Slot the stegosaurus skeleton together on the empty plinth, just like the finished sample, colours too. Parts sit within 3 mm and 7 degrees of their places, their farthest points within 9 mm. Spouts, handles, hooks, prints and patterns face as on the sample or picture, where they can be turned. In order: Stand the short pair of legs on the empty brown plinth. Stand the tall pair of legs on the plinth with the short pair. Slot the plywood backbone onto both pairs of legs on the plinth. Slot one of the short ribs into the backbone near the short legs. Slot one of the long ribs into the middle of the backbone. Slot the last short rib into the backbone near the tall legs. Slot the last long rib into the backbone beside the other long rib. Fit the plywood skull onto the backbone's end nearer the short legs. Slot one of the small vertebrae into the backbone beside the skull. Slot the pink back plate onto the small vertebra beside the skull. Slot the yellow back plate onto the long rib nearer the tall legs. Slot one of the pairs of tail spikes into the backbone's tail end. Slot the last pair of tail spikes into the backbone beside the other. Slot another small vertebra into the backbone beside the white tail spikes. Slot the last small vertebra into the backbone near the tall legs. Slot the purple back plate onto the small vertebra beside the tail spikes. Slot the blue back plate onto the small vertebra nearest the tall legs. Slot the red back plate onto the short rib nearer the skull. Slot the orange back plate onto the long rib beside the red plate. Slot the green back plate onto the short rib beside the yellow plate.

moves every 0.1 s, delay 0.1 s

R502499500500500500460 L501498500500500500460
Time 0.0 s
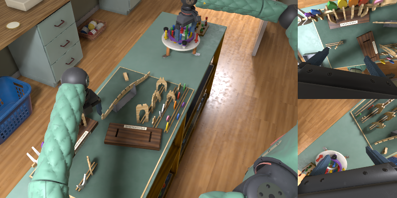C547 R549705555500600500426500433110e674667538 L441706412500600500574500567110e447670286

R500499497500501500460 L501498498500501500460
R498501493500502500460 L500498495500502500460
R493504486500504500460 L497498488500504500460
R488507478500506500460 L493498481500506500460
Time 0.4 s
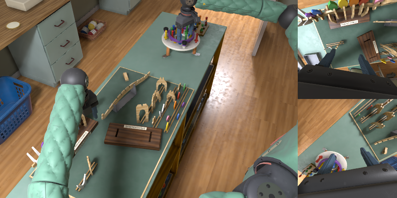C547 R548706553500600500425500434068e673667538 L440706410500600500575500566061e448670285

R483511468500509501460 L489497472500509500467
R479513460500511501500 L486497466500511500500
R476515455500512500500e470504500 L484497460500513500500
R474517452500513500500 L483497456500515500500e512505468
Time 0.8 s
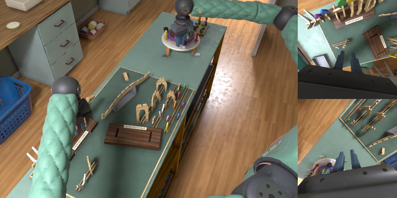C547 R538712536500600500415500447020e665669539 L434705396500600500585500553020e452673272

R474517453500513500500 L484497458500514500500
R475518452500514500500 L485496462500513501500
R475518453500514501500 L488497468500511501500
R475517453499513501500 L490497473500510500500
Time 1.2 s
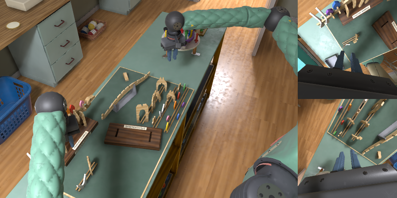C547 R528719517500600501406500465020e653671538 L428705380500600501593500536020e458675259

R474517453499513501500 L492497477499508500500
R474517453500513500500 L493498482499506500500
R475516454500513500500e458505492 L496498487500504500500
R476515455500513500500 L498498492500503500500
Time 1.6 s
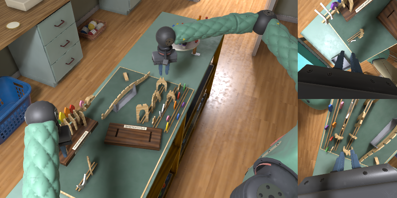C547 R518726500500600500402500480020e641673536 L424705373500600500596500527020e460676255

R479513461500511501500 L500497496
R482512466500510501500
R486510472500508501500
R489507478500506500500 L502498500
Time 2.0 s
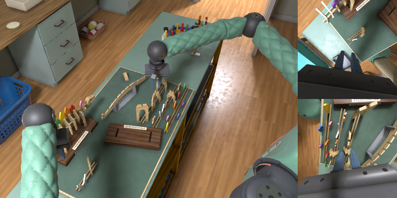C547 R509732484500600501400500496020e627675533 L424705371500600500597500526020e461676253

R493504484499504500500
R495502489499503500500
hold
R500499498
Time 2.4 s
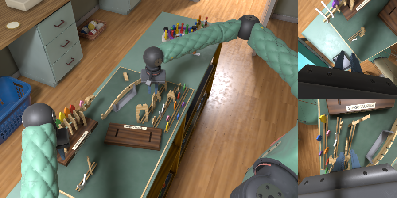C547 R505734478500600500400500502020e621676531 L424705371500600500597500526020e461676253

hold
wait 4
R503497500 L503497500
hold
hold
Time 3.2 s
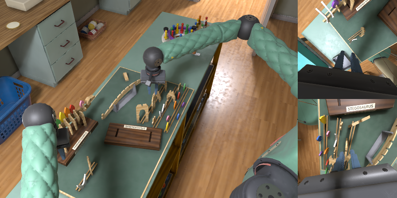C547 R506734478500600500400500502020e621676531 L424704371500600500597500526020e461676253

hold
R502499500500502501500 L501498499
R502498500500504501500
R503498500500508500500
R503499500500511500500
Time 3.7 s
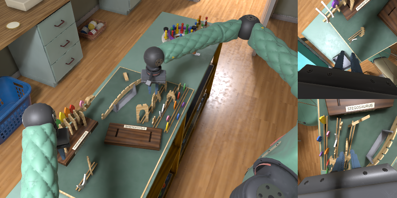C547 R506734478500600500400500505020e621676531 L424704371500600500597500526020e461676253

R503503500500514500500
R503507500500515500500
R503513500500513500500
R503518500501510500500
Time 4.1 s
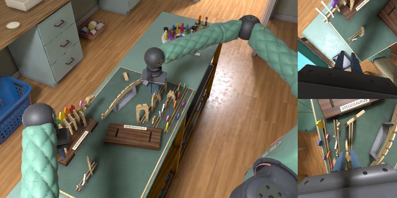C547 R507736478500600500403500523020e622677531 L424704371500600500597500526020e461676253

R502521500501507500500e496511499
R502520500e494509498
R501514500500501501500
R501509500
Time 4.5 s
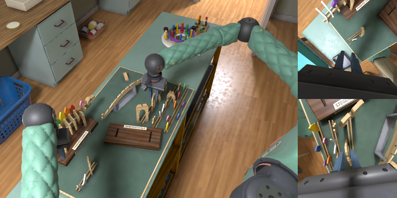C547 R507744478500600501406500533020e622680531 L424704371500600500597500526020e461676253

hold
hold
hold
R502499499500500500480
hold
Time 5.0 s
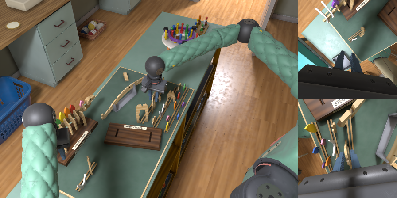C547 R507747478499600501406499533020e622681531 L424704371500600500597500526020e461676253

R501499500
hold
hold
hold
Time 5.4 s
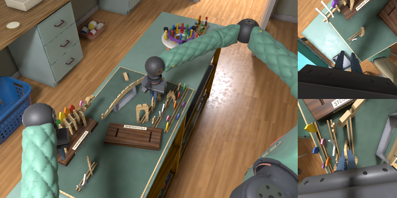C547 R507747478500600501406499533006e622682531 L424704371500600500597500526020e461676253

R502495500
R502490500
R501480500
R501469499
R501457499
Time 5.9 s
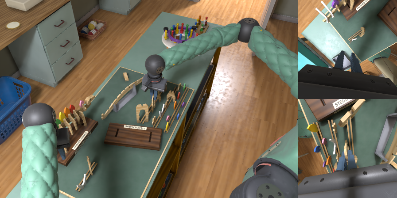C547 R507743478500600501406499533006e622680531 L424704371500600500597500526020e461676253

R501450499
R500447499
R498452496
R494460493500499499500
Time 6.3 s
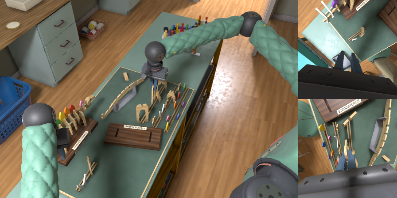C547 R507722478499600501406499533006e621669531 L424704371500600500597500526020e461676253

R491469491e481484491
R486475487501498500500
R483481482501497500500
R479487478501497500500 L502498500
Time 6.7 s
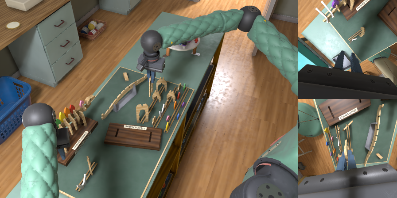C547 R503711474500600501405500532006e617663528 L424704371500600500597500526020e461676253

R473491474501497500500
R470498471501496500500
R468504469501495500500
R467509468502495500500
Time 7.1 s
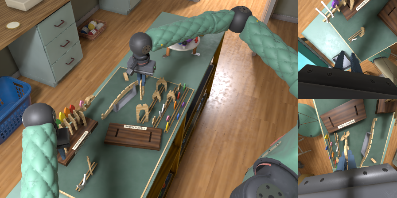C547 R492708464501600503404500527006e603660521 L424704371500600500597500526020e461676253

R465512467502496500500
R466516467502496501500
R468520468501496501500
R472523472501496501500
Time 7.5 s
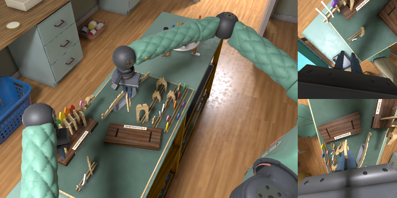C547 R477713450501600505402500521006e586662511 L424704371500600500597500526020e461676253

R476526476501496500500e466514473
R481529482
R486531487501498501500
R492531491
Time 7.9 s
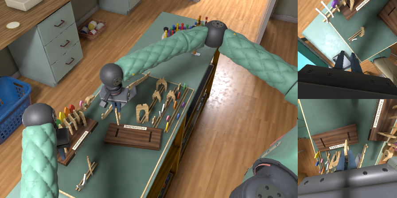C547 R465726439501600507401500516006e573669500 L424704371500600500597500526020e461676253

R496528495
R499520497
R500513499
R501507500
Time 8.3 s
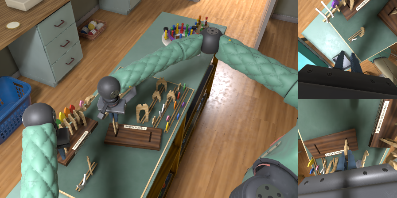C547 R463736437501600507401500515006e571673499 L424704371500600500597500526020e461676253

hold
hold
hold
R502501500500500499500
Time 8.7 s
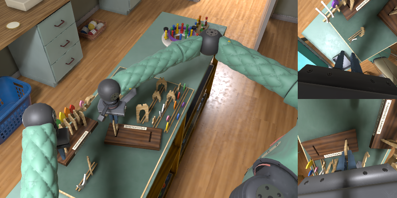C547 R463739437500600507401499515006e571674499 L424704371500600500597500526020e461676253

R502504500
R502505500
R502503500501499500500
R501501498
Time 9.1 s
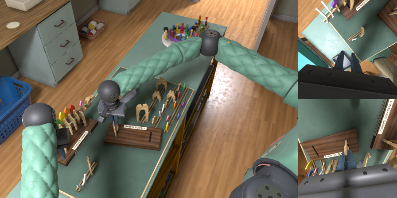C547 R463741437502600507401500515006e571675499 L424704371500600500597500526020e461676253

R501500497500500500500
R502501499498500500500
R502501501495500501500
R502502503494500501500
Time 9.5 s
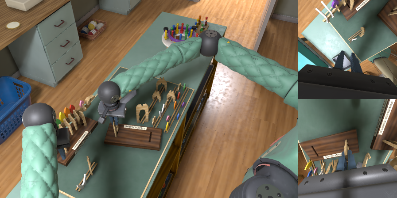C547 R463741437501600507401500514006e571676499 L424704371500600500597500526020e461676253

R502504504495500500500
R502507502497500500500
R502508501
R502508500
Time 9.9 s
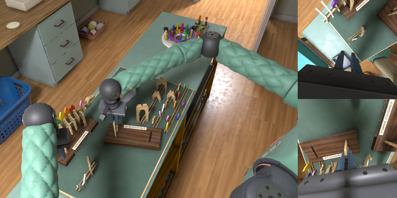C547 R463743438500600501401500514006e573679501 L424704371500600500597500526020e461676253

R502508500
R502507500
hold
hold
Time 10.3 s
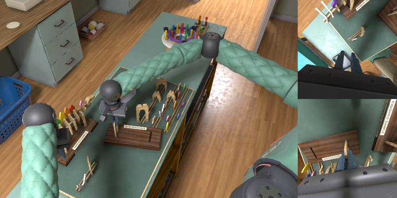C547 R463744438500600501401500514006e573680501 L424704371500600500597500526020e461676253

R502502500
R502500500500500500514
R502499500
hold
hold
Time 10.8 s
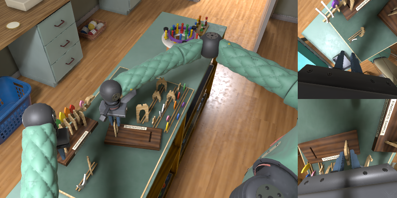C547 R463745438500600500401500514020e573680501 L424704371501600500597500526020e461676253

hold
R502492500
R501486500
R501478500
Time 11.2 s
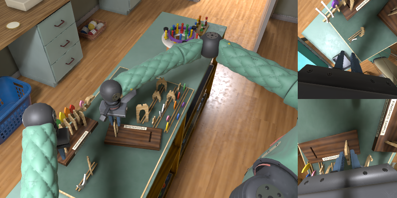C547 R463743438500600501401500514020e573679501 L424704371500600500597500526020e461676253

R503473501500502500500
R506474503500506500500
R510481505500509500500
R513488508500513500500
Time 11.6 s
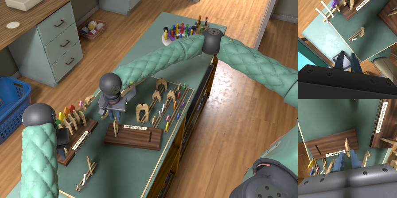C547 R464734439500600501402500518020e574675502 L424704371500600500597500526020e461676253

R515493510500517500500
R517496511500520500500
R518498511500520500500
R518498510500520500500
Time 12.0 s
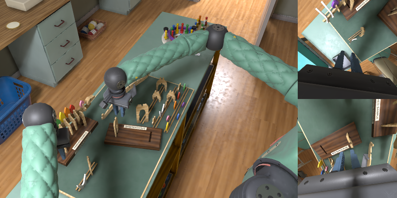C547 R470731443500600501408500540020e579673506 L424704371500600500597500526020e461676253

R517497511500520500500
R517497510500519500500
R518498511500520500500
R518498510500519500500
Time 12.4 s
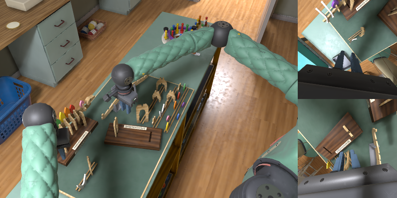C547 R476731447500600501423500564020e585672511 L424704371500600500597500526020e461676253

R518497511500520500500
R518497511500520501500
R517497511500519501500
R517497511499519500500e511499507
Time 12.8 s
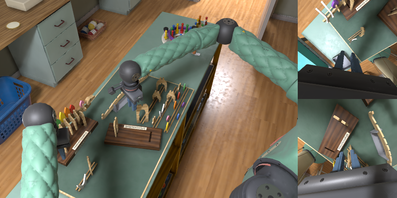C547 R483731452500600501445499583020e592671516 L424704371500600500597500526020e461676253

R517497511499519500500
R516498510500517500500
R514498508500514500500
R511498506500512500500
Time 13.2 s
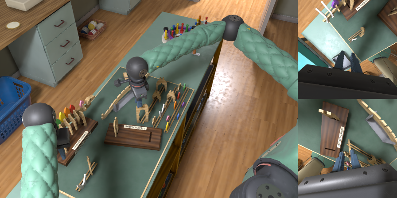C547 R489730456500600500468500595020e599670520 L424704371500600500597500526020e461676253

R508498505500509500500
R506498503500506500500
R505498502500504500500
hold
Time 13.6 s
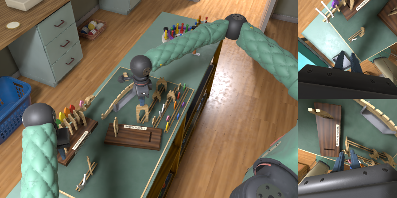C547 R493730458500600500483500598020e603670522 L424704371500600500597500526020e461676253

hold
hold
R501503500
R501508500
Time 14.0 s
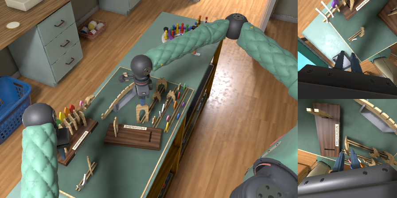C547 R493730459500600500484500599020e603669522 L424704371500600500597500526020e461676253

R501515500
R501520500
R501521500
R501518500
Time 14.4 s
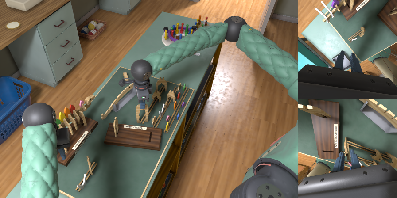C547 R493737459500600500484500599020e602673522 L424704371500600500597500526020e461676253

R502512500
R502507499
hold
hold
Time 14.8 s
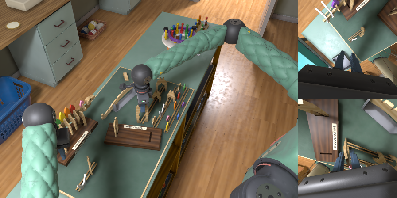C547 R493742458500600500484500599020e602676522 L424704371500600500597500526020e461676253

hold
R501499500500500500480
hold
hold
hold
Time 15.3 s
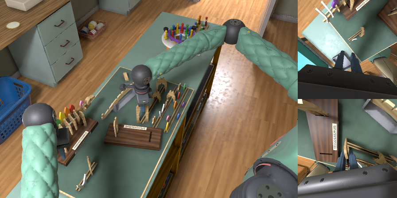C547 R493743458500600500484500599006e602676522 L424704371500600500597500526020e461676253

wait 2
R501495500
R501489500
R502481499500499500500
R502474498500498500500
